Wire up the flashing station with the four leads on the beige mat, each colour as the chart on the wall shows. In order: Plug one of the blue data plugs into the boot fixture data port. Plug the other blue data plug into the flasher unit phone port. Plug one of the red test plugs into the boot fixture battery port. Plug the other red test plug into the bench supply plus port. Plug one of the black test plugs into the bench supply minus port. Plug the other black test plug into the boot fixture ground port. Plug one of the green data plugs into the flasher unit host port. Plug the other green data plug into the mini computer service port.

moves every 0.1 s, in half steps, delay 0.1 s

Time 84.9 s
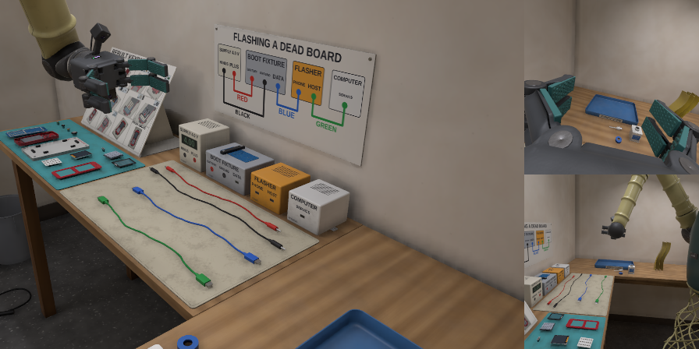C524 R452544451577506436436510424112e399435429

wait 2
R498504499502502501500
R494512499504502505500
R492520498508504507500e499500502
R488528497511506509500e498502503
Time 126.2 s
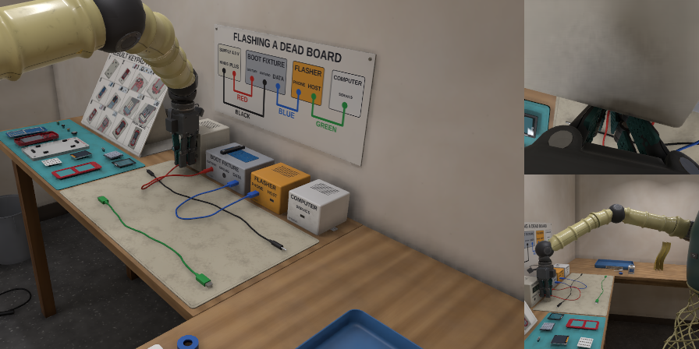C524 R452625566501600500569500427010e441516458

hold
R498498499
hold
hold
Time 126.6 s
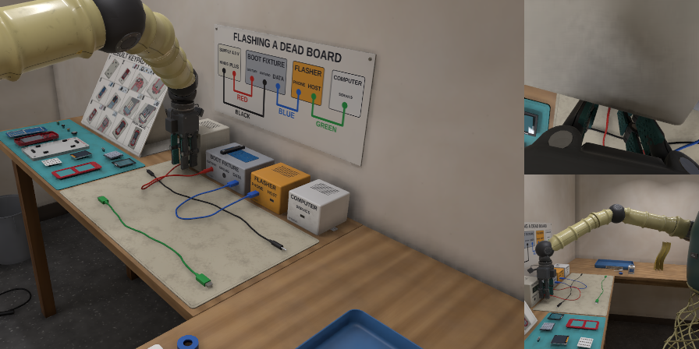C524 R452625565500600500569500427034e441516457

R493488496
R481468489
R474458482501482498500
R469464481501454498500
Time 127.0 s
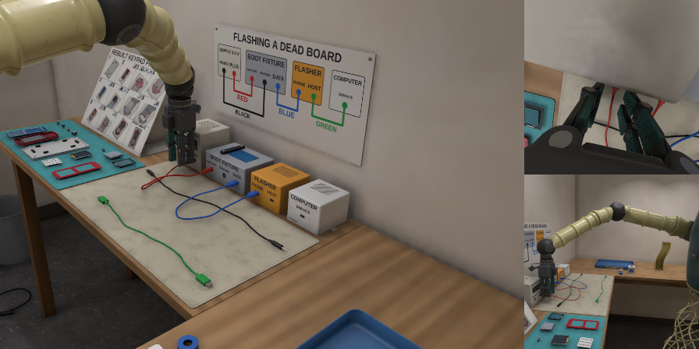C524 R449620563501600500572500431034e442510455

R468478483500434500500e509478485
R469488486497426501500
R470492484498424499500
R471494487500424500500
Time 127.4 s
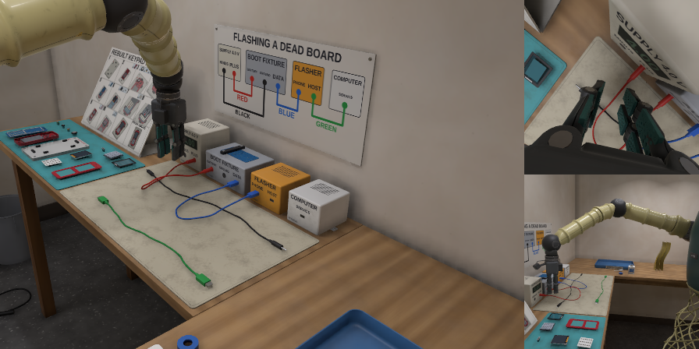C524 R442617560501600500597499477034e444506451

R472498488500424500500
R471504487500424500500
R469506486500426500500
R466510487500428500500
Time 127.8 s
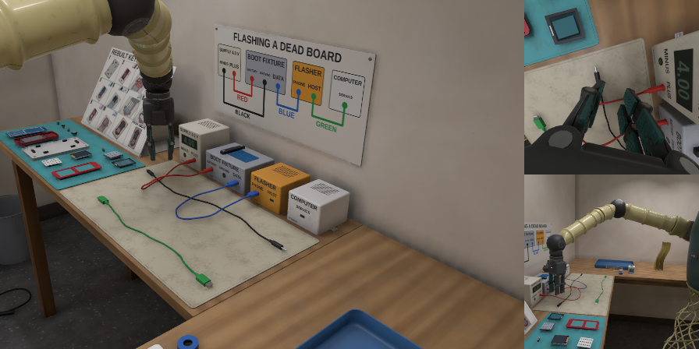C524 R436617557501600500596499527034e447507449

R472516488500442500500
R482522491498464499500
R490520497498482499500
R496510500499494502500
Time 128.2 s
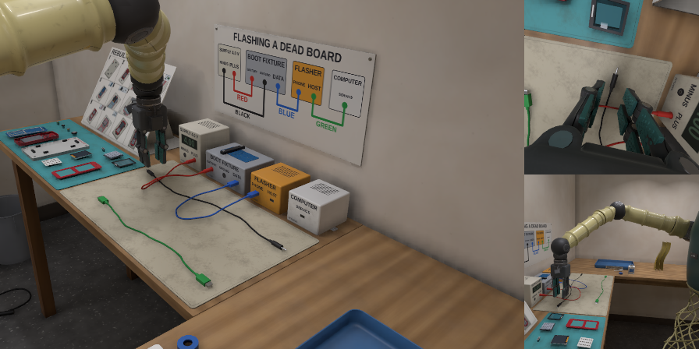C524 R431621555501600500580499560034e449510448

hold
hold
hold
R498516499500500500488
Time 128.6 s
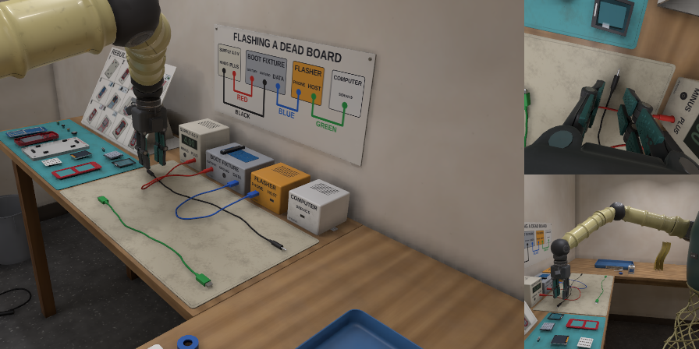C524 R431621555500600500579500561034e449511448

R498532499
R500538500
R499534502e495514509
R498530499
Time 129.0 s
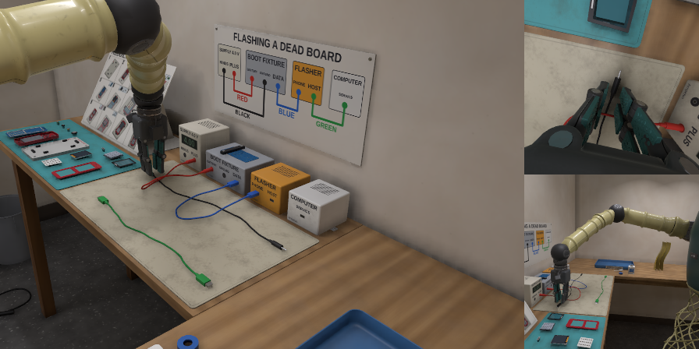C524 R431628555500600500579500561022e448515450

R498522499
R500510500
hold
R500504500500498500490
R499504502500498500490
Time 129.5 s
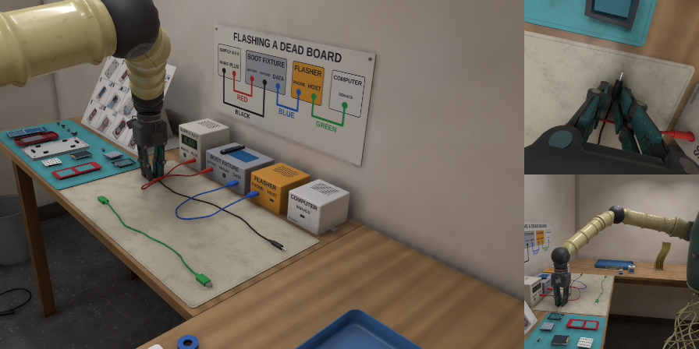C524 R431631555500600499579500561022e448516451

R499504502500500500490
hold
hold
R500504500502500501481
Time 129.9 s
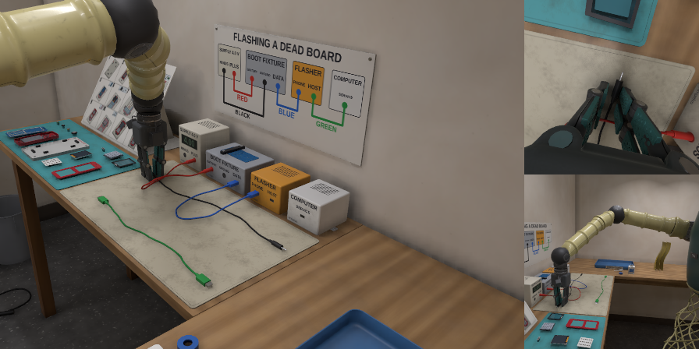C524 R431631555500600499579500561019e448516451

hold
hold
hold
hold
R499480502500502500500
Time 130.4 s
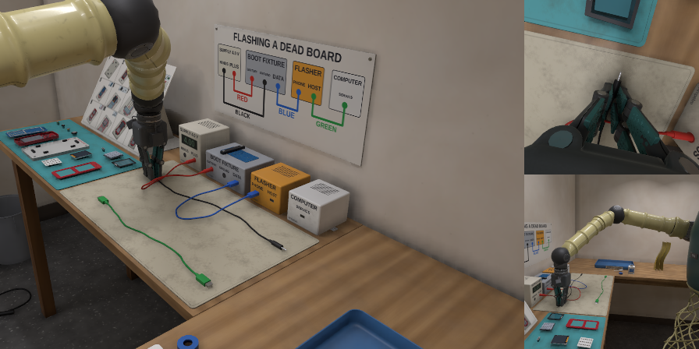C524 R431631555500600500579500561010e448517450

R499460502500508500500
R496458502500530500500
R495474501500552500500
R495484504500564500500
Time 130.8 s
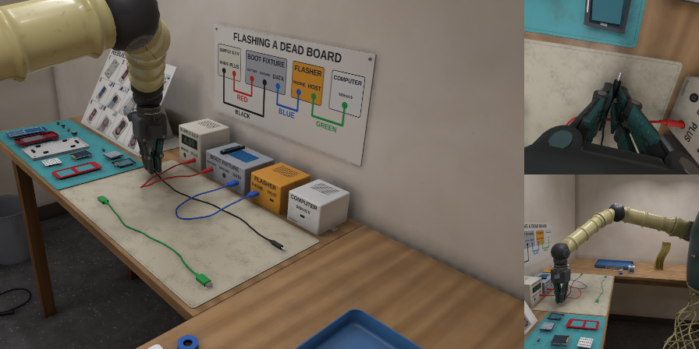C524 R431625555500600500585500553010e448512450

R494486506500568500500
R492488505500568500500e478472513
R491490507500568500500
R489498507499568502500
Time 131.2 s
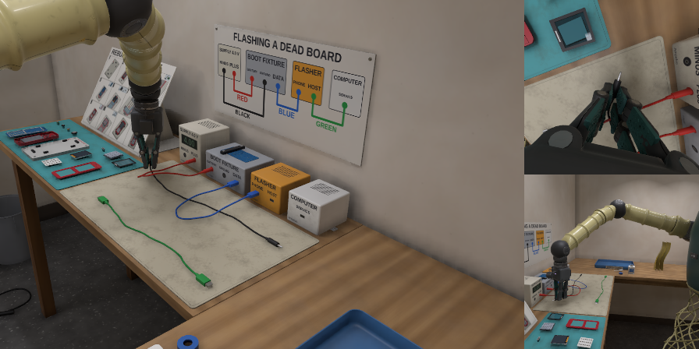C524 R429622556500600500600500506010e444507451

R488504509499568502500
R492506509500568500500
R491504511500566500500
R496508514500560500500
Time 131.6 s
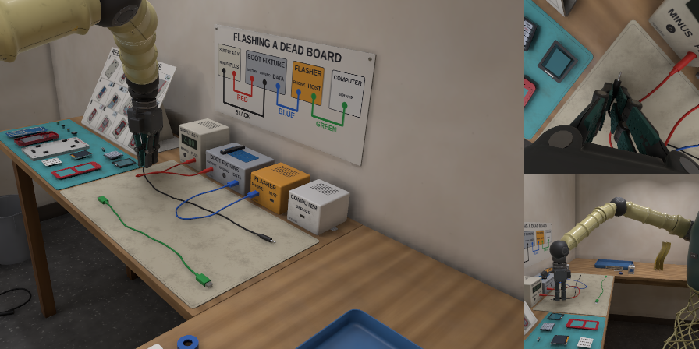C524 R427623558500600500590500456010e440504455

R505512519500548500500
R514512520500528500500
R523506521
R519502516
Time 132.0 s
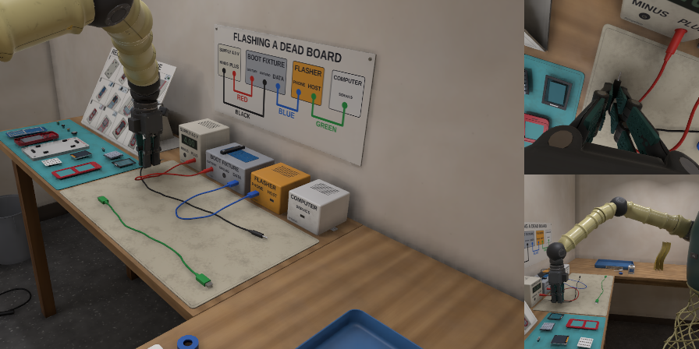C524 R429625562500600499569499427010e436507459

R510502511
hold
hold
R500498500
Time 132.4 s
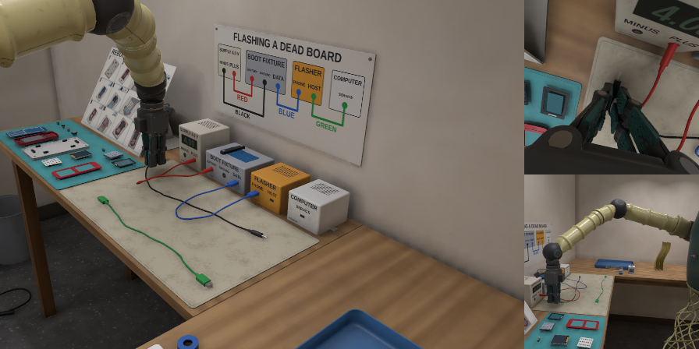C524 R431625564500600500569500427010e436509460

hold
R502498501
R514500511
R529500522e491516511
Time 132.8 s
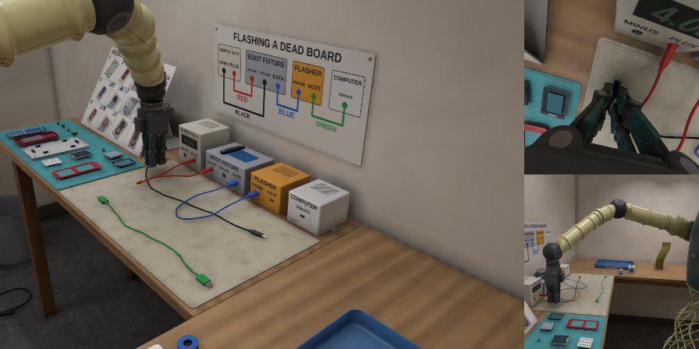C524 R432625565500600500569500427010e436510460

R535500528e489522514
R534500529e490526513
R526500523e495528513
R520498517
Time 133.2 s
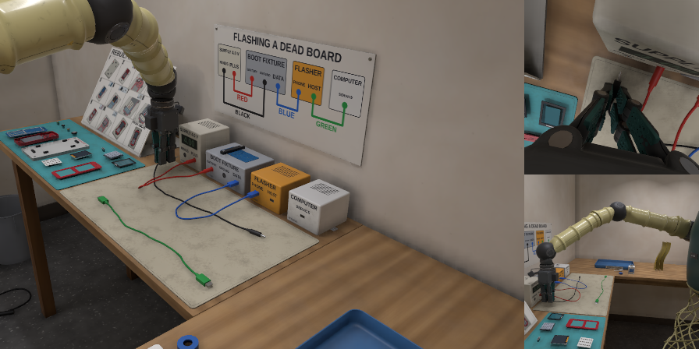C524 R439625570500600499569500427010e434515463

R513500513
R512500512
R512498512
R512500512
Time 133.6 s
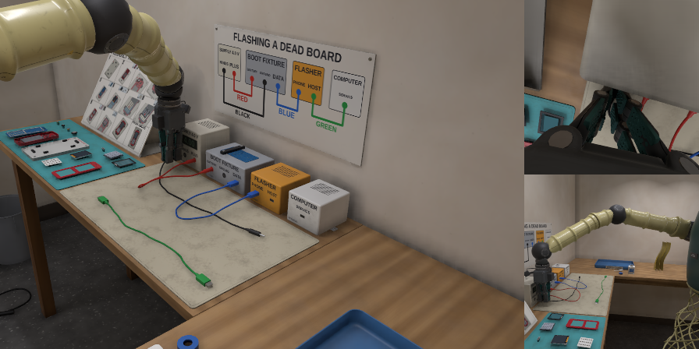C524 R442625573500600499569500427010e433518464

R515500514
R513500513
R512500512
R509500508
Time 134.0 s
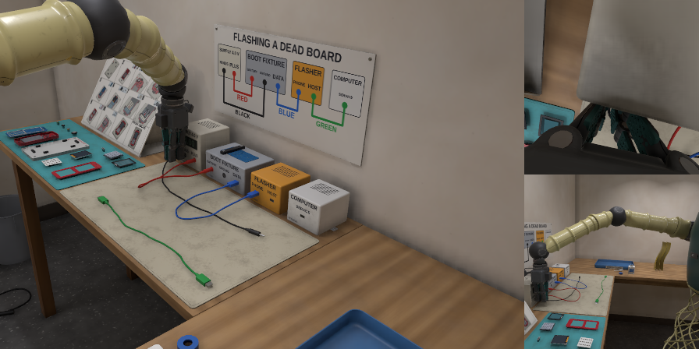C524 R444625575500600499569499427010e432521466

hold
hold
R502500501
R498500496
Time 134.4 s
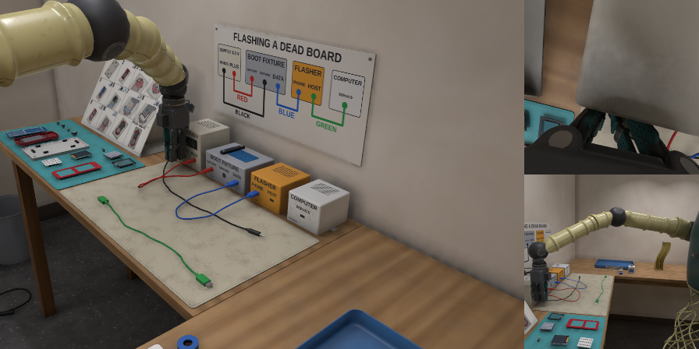C524 R444625575500600499569499427010e432521466

R496500495
hold
hold
R495498497500502500525
hold
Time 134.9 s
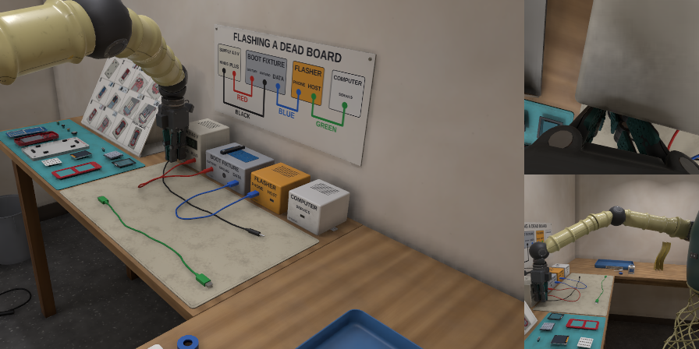C524 R444625575501600500569500428010e433519465

hold
hold
R497490498
R494470494
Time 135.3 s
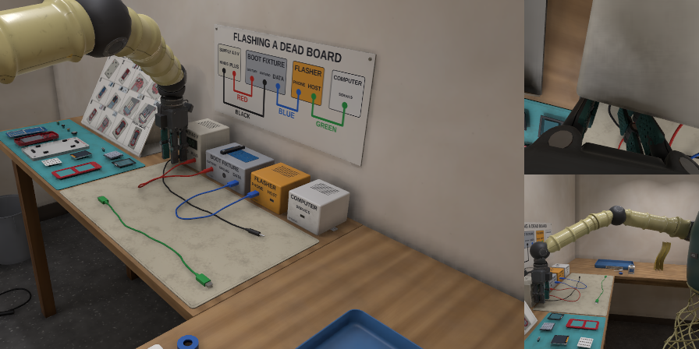C524 R443625574501600500568500427035e433519465

R497446477501504494500
R507432453503514483500
R524442428507524469500
R543468414512530453500e461360472
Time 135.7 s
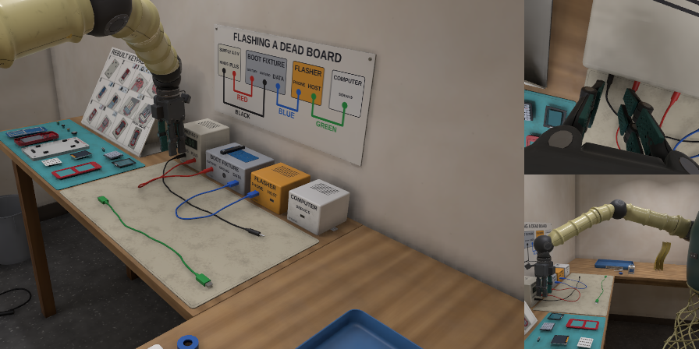C524 R443616569506600501565497424035e435506460

R549492410515532444500e419370498
R550498413516532442500e389394522
R555498409516536446500e374420534
R564496401519542457500e390446532
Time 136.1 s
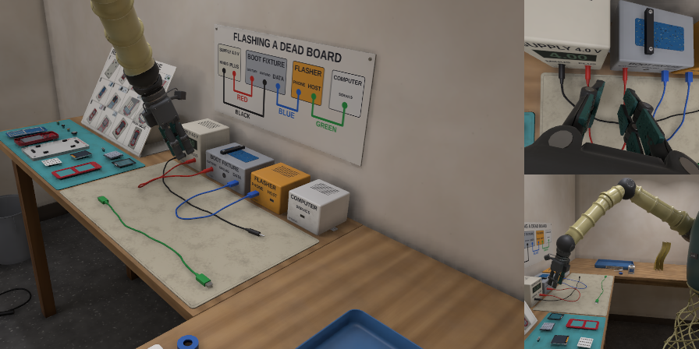C524 R455611548548587507539486409035e414475460

R571498393522546471500e421464518
R574500388523548486500
R575500391522548499500
R576500392521548512500
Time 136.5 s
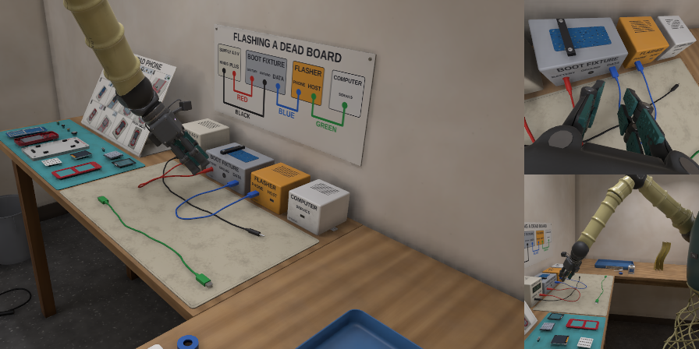C524 R468611527564577502508496400035e405469461

R571500401518544525500e597476423
R557500425514534532500e609484412
R542500446512526535500e619498399
R538500453511522537500e623510387
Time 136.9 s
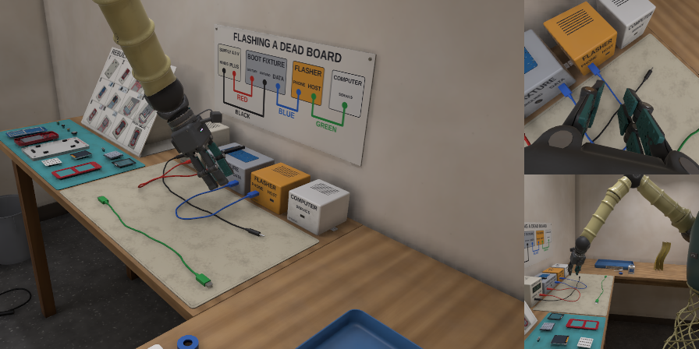C524 R484611506548588495474508404035e429464440

R539500451511520537500
R540500449508518537500
R540500449508518537500
R540510449509520536500
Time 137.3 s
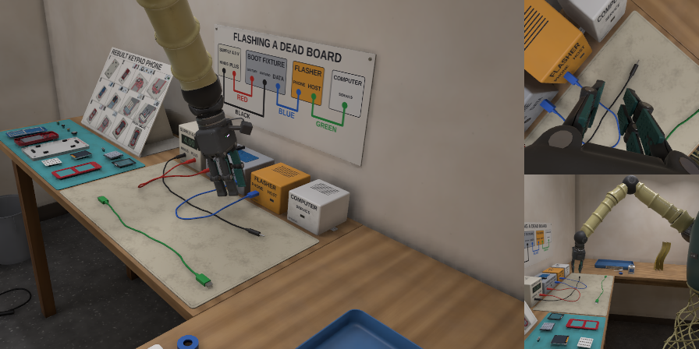C524 R490611496525597496460506409035e448468421

R544530447508520533500
R536542456506516525500
R518542478503510511500
R503528495501504503500
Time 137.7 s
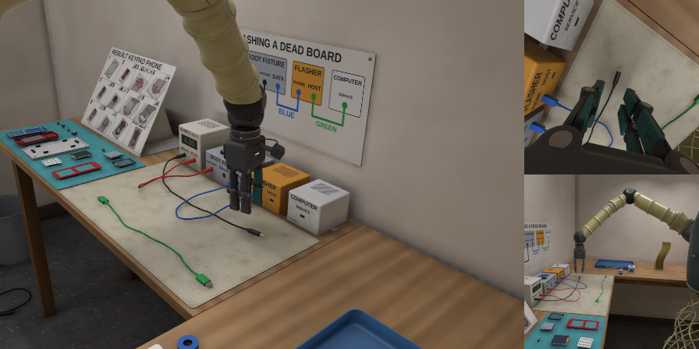C524 R499617486501600499447500415035e465480401

R497512501500502500500
R497500501
hold
hold
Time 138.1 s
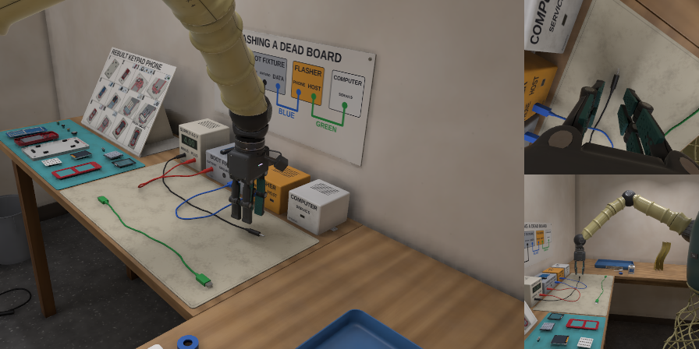C524 R499621485500600500445500417035e467483401

R499516502500500500487
R497530501500498500500
R497538501
R500538500
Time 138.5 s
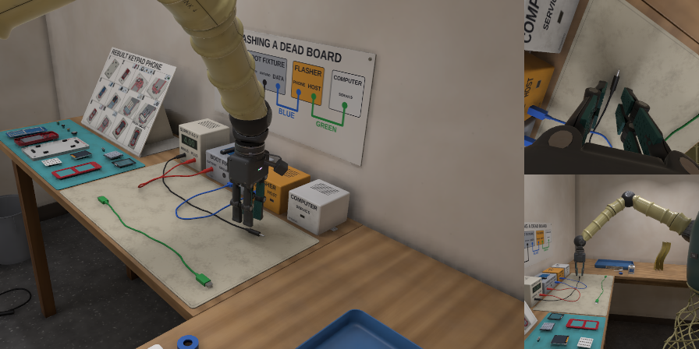C524 R499625485500600500445500416022e468487403

R500530500
R498520499
R497510501
hold
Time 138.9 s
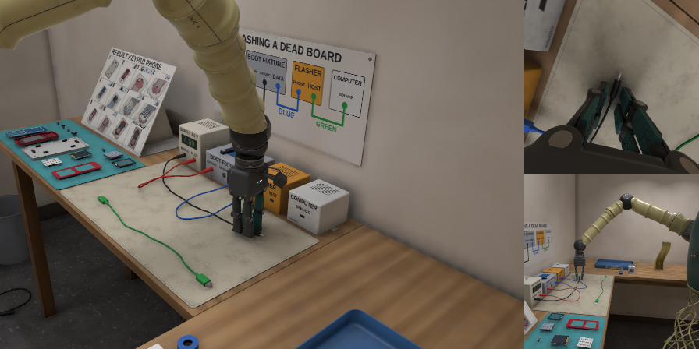C524 R499631485500600500445500416022e468489405

hold
R500502500500500500478
hold
hold
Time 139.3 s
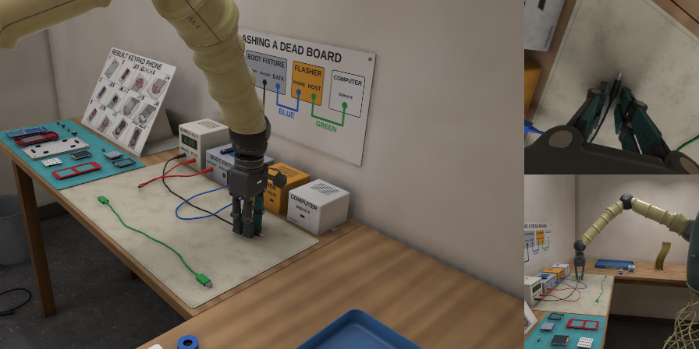C524 R499631485500600499445499416014e468489405

hold
hold
hold
R499478502
R496452500500494500500
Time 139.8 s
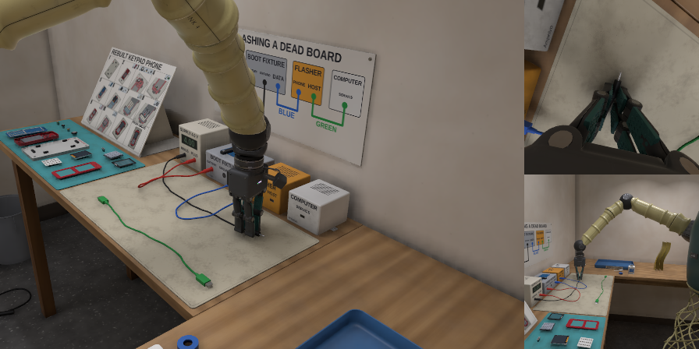C524 R499630485500600500445500416010e468488404

R480426495500476500500
R460420490500456500500e489446456
R433442483500440500500
R413476478498432499500
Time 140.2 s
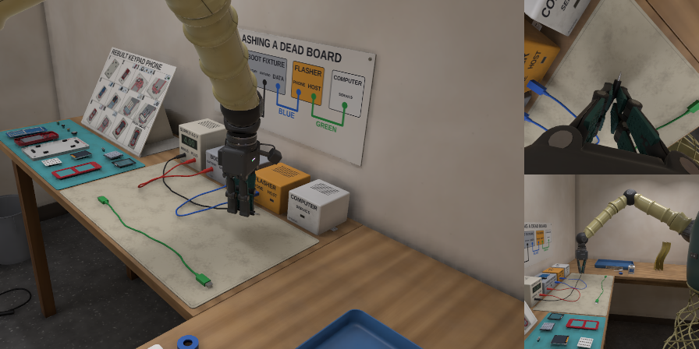C524 R494616483501600500466501406010e467481398

R408496478498430499500
R410498479499428502500
R409500476499428502500
R407500479499430502500
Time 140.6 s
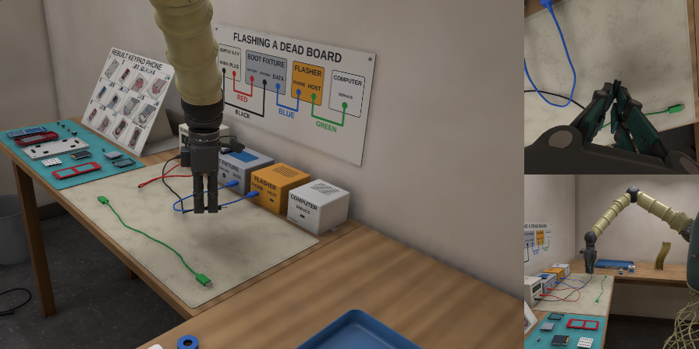C524 R474614479501600500519500402010e466475391

R402502497497430501500
R405500527498434499500
R441500572500454500500
R478500610501476503500
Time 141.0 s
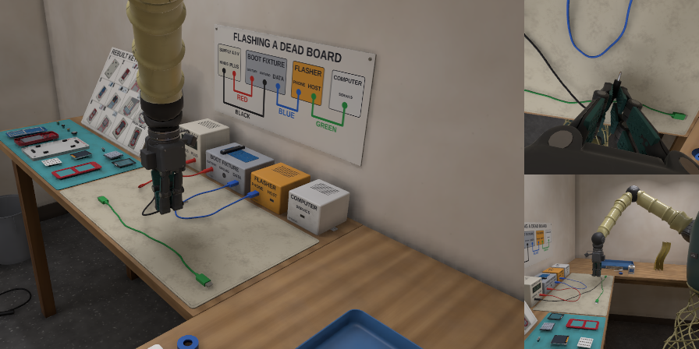C524 R454614484501600500566499425010e464475396

R505500631501492503500
R515502635
R516504633
R517512627
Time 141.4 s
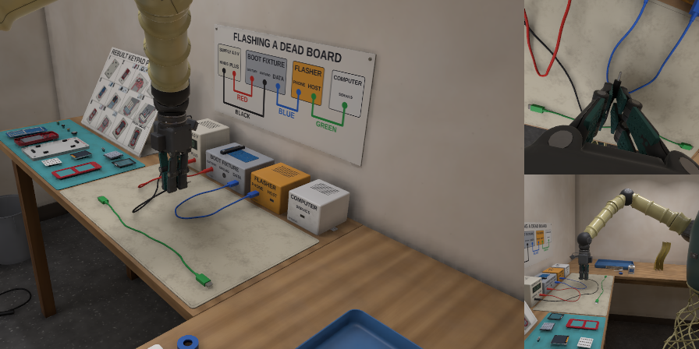C524 R456615508500600499569499428010e462482411

R521536597e480556579
R526558565e488556558
R527548537
R523524523
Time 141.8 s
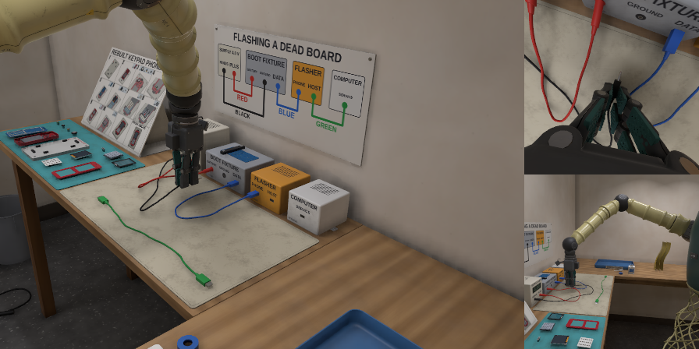C524 R461624528500600499569499428010e459497430

R515506514
R509502508
hold
hold
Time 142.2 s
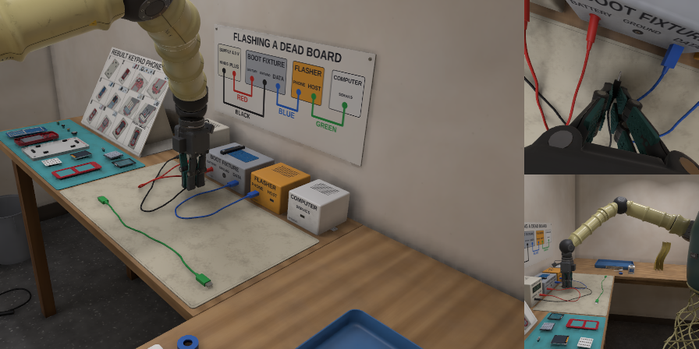C524 R463625530500600500569500427010e459499431

hold
hold
R514500511
R531500523
R536500529
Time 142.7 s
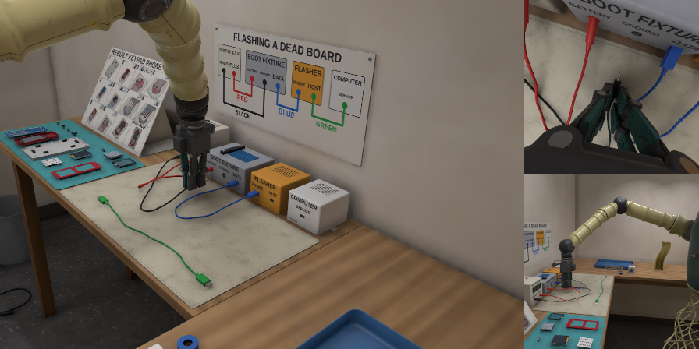C524 R464625531500600500569500427010e459500431

R535500528
R526498523
R517498517
R513500513
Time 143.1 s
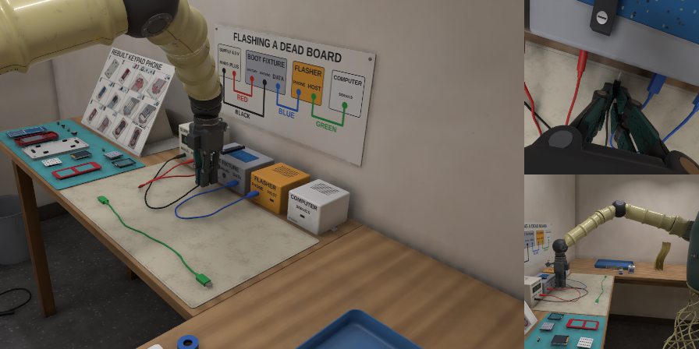C524 R471625536500600500569500427010e459506434

R512500512
R512498512
R515500514
R517500515
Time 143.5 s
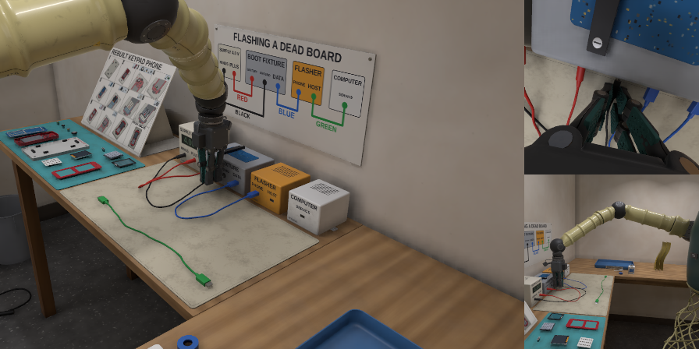C524 R474625539500600500569500427010e458509436

R515500514
hold
hold
R502500501
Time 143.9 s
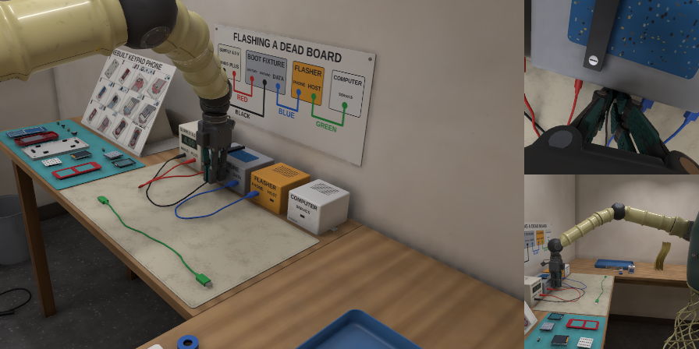C524 R476625541499600499569500427010e458510437

R495500497
hold
R495498497
hold
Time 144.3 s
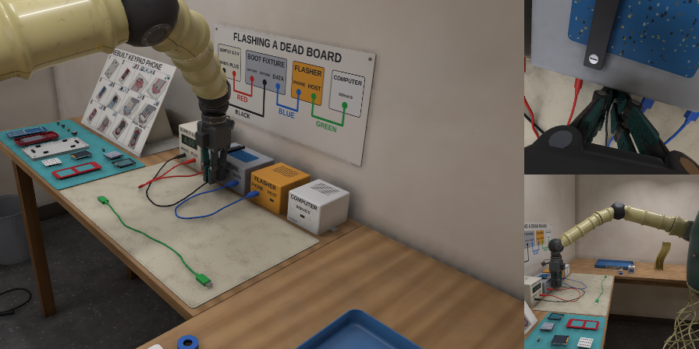C524 R476625540501600500569500427010e458509437

hold
R495498497500500500524
hold
hold
hold
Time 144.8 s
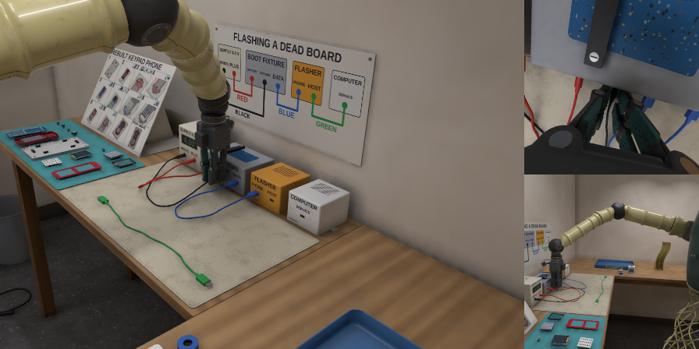C524 R475625540501600500569500427033e458509436

hold
hold
R497486498
R491462492
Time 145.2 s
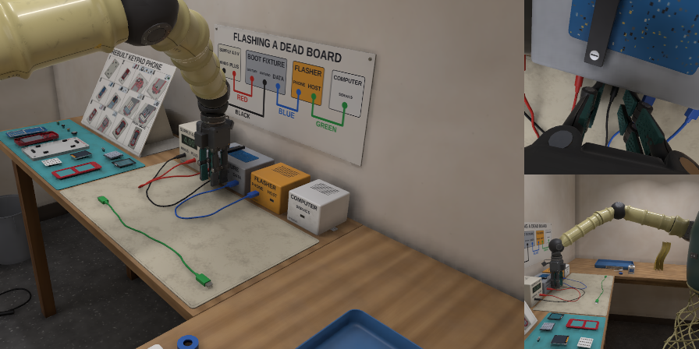C524 R475625540500600500569500427034e458509436

R478444487499492490500
R460438478498476473500
R445448474496464456500e434380516
R437468474494462440500e398376546
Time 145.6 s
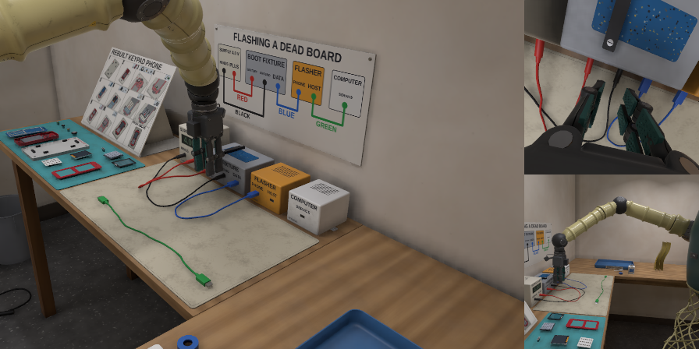C524 R471616537509600500574493433034e456497434

R435486473490460436500e371392572
R435496473486458438500e361418580
R431498471480454448500e381448566
R418500465471446464500e408464545
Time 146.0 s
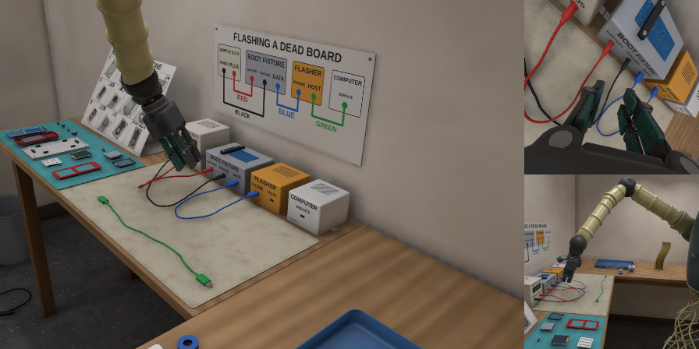C524 R456611530554584505579451463034e425471449

R410500460462440477500
R405500460458438491500
R408502463459442510500
R416502466464448532500
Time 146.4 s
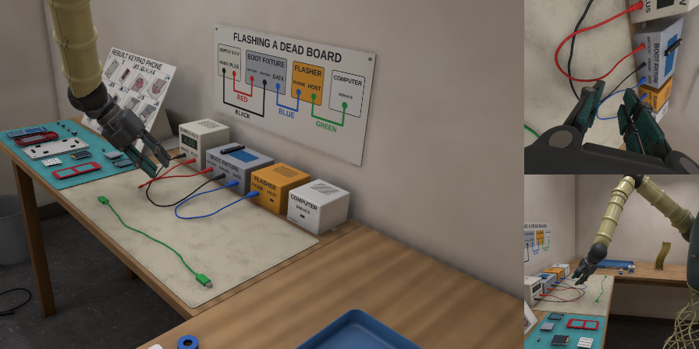C524 R436611522561578510577438514034e415464451

R426504467467452550500
R433504472471456560500
R436512475477462561500
R439528477482464557500
